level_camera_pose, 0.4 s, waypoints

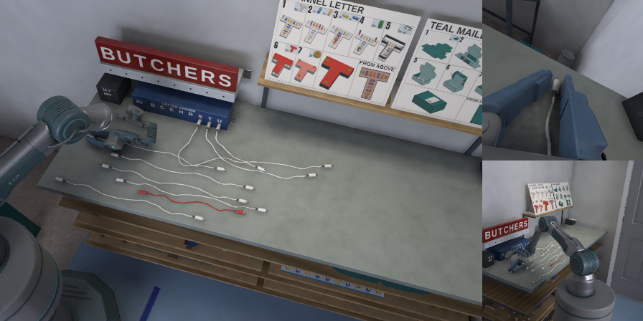R -493 1233 951, -91 34 22, 17 -17 97, 20. Base. Camera 1255, 6 82 57, 100 -7 0
R377808488409534522517483597020 B500500500

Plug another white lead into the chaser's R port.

R377809488409534522517483597000
